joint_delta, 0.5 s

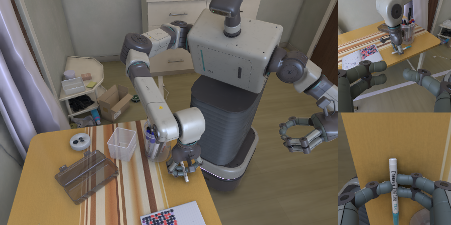R joints 129 3 -107 62 -71 81 -79, 679 83 724, -1 0 -100, 70 -71 -1, 4, tips 0 -11 128, 12 10 130, -12 10 130. L joints 31 67 24 112 -63 79 -142, 574 310 943, 40 -77 -50, -92 -35 -19, 25, tips 0 22 129, 12 -20 130, -12 -20 130. Torso joints 34. Camera 1119 280 1412, -64 -39 -66, -54 84 3

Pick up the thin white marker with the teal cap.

R528528542512518497530496t500512493i500489494m500489494 L561581381498536423591499t500500500i500500500m500500500
